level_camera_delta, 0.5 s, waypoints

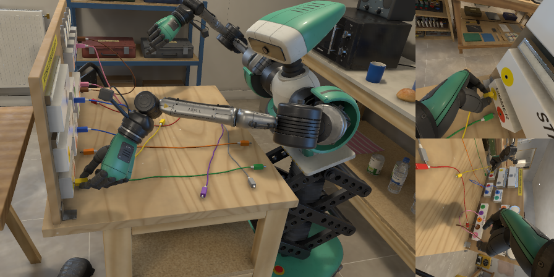R -169 388 1278, -70 71 8, -11 0 -99, 18, tips 15 24 124, 15 70 125, 6 43 74, -10 40 66, -21 39 59. L -232 509 659, -73 68 9, -19 -33 92, 0, tips 17 -37 124, 16 -58 125, 6 -45 63, -10 -43 56, -22 -41 51. Base. Camera 569, 4 50 87, 100 -9 0

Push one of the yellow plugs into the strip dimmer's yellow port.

R499501500500500500501t500500500i499500500m500500500r500500500l500501499 L486502504500500500500t504467483i508534481m500500500r500500501l500499499 B500500500
